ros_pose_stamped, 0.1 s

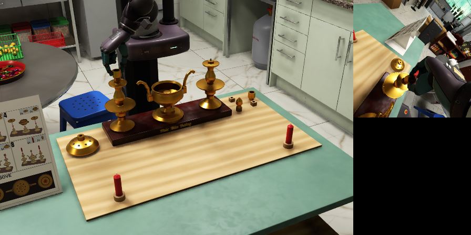R 426 -229 259, 0 0 -100, 7 -100 0, 13, tips 9 27 124, 16 64 126, 7 45 70, -10 42 62, -22 41 56. Base. Camera 1680 -517 809, -80 32 -50, 38 92 -3
pose: {position: {x: 0.4259, y: -0.2293, z: 0.2586}, orientation: {x: 0.999, y: 0.035, z: -0.001, w: 0.000}}
gripper: {position: 0.0130}
thumb: {thumb_x: 0.0087, thumb_y: 0.0267, thumb_z: 0.1239}
index: {index_x: 0.0158, index_y: 0.0643, index_z: 0.1259}
middle: {middle_x: 0.0069, middle_y: 0.0451, middle_z: 0.0696}
ring: {ring_x: -0.0100, ring_y: 0.0422, ring_z: 0.0616}
little: {little_x: -0.0218, little_y: 0.0409, little_z: 0.0555}
base: {forward: 0.0000, left: 0.0000, turn_left: 0.000}

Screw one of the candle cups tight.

pose: {position: {x: 0.4259, y: -0.2290, z: 0.2589}, orientation: {x: 0.999, y: 0.032, z: -0.001, w: 0.000}}
gripper: {position: 0.0195}
thumb: {thumb_x: 0.0134, thumb_y: 0.0220, thumb_z: 0.1239}
index: {index_x: 0.0154, index_y: 0.0691, index_z: 0.1259}
middle: {middle_x: 0.0069, middle_y: 0.0450, middle_z: 0.0692}
ring: {ring_x: -0.0100, ring_y: 0.0421, ring_z: 0.0612}
little: {little_x: -0.0213, little_y: 0.0410, little_z: 0.0551}
